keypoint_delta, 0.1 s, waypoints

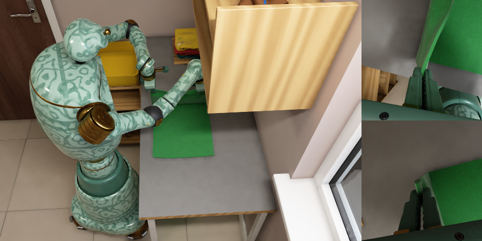R 115 1242 1189, 22 93 31, 5 30 -95, 6. L -137 1240 1179, 11 98 16, 5 16 -99, 3. Base. Camera 2193, 0 78 62, 100 0 0

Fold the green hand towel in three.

R495520527499495512500500504 L496518533498500503498502494 B501501500
